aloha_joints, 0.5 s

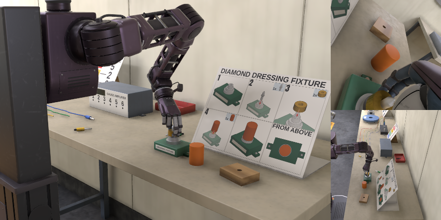R joints 101 1 -138 91 -68 80 8, 415 -67 918, 0 0 -100, -39 -92 0, 28, tips 11 18 104, 21 59 106, 5 59 105, -9 36 47, -18 35 43. Torso joints 731. Base. Camera -503 -943 1322, 69 68 -25, 71 -71 0
[1.768, 0.016, -2.406, 1.593, -1.183, 1.392, 0.139, 0.35, 0.011, 0.018, 0.104, 0.021, 0.059, 0.106, 0.005, 0.059, 0.105, -0.009, 0.036, 0.047, -0.018, 0.035, 0.043, 0.731, 0.000, 0.000, 0.000]

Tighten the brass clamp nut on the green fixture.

[1.702, 0.140, -2.374, 1.382, -0.805, 1.383, 0.513, 0.17, 0.017, 0.031, 0.102, 0.019, 0.053, 0.104, 0.005, 0.053, 0.104, -0.009, 0.036, 0.046, -0.018, 0.035, 0.043, 0.730, 0.000, 0.000, 0.000]
